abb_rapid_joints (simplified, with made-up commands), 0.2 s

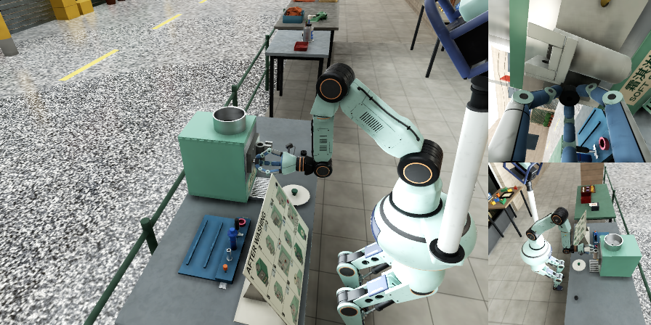R joints 17 39 137 -20 -93 -168, 515 -87 950, 100 5 -3, -4 19 -98, 26, tips 0 -21 146, 18 10 146, -18 10 146. Torso joints 242. Base. Camera 302 924 1714, 21 -78 -59, -97 -24 -4
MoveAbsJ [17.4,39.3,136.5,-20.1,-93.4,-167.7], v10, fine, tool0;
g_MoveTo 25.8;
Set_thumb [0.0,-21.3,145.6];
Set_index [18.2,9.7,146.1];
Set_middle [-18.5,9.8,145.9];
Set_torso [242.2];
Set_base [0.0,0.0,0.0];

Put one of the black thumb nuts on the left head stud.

MoveAbsJ [13.0,41.1,136.8,-10.2,-97.3,-168.0], v200, fine, tool0;
g_MoveTo 11.1;
Set_thumb [0.0,-10.3,140.6];
Set_index [4.2,1.7,139.1];
Set_middle [-6.5,2.8,140.9];
